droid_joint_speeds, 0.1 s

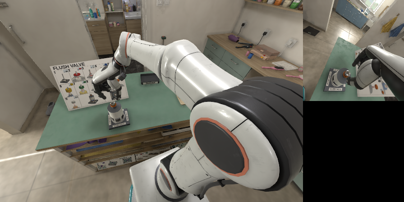R joints -6 -10 114 18 71 -93, 482 174 211, 1 1 -100, 42 91 2, 30, tips 21 31 177, 22 102 178, 9 62 105, -14 57 94, -30 55 85. Torso joints 462. Camera 14 128 647, 62 -25 -75, -37 -93 0

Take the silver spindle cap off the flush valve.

[0.00, 0.04, 0.14, 0.12, -0.17, -0.07, 0.79, -0.001, 0.031, 0.000, 0.001, -0.021, 0.000, 0.000, 0.000, 0.000, 0.000, 0.000, 0.000, 0.000, 0.000, 0.000, -0.002]
